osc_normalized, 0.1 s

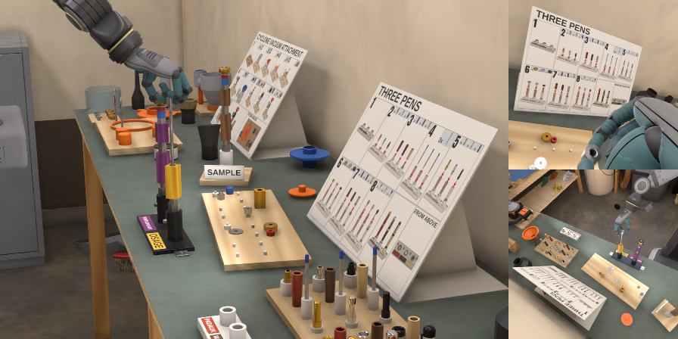R 419 -398 1038, 23 24 -94, 77 -64 3, 5, tips 15 26 90, 16 49 92, 5 37 58. Base. Camera 132 -1833 1339, 28 92 -28, 96 -29 -1

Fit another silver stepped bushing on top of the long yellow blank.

[0.000, 0.000, 0.000, 0.000, 0.000, 0.000, 0.97, 0.000, 0.000, 0.000, 0.000, 0.000, 0.000, 0.000, 0.000, 0.000, 0.000, 0.000, 0.000]
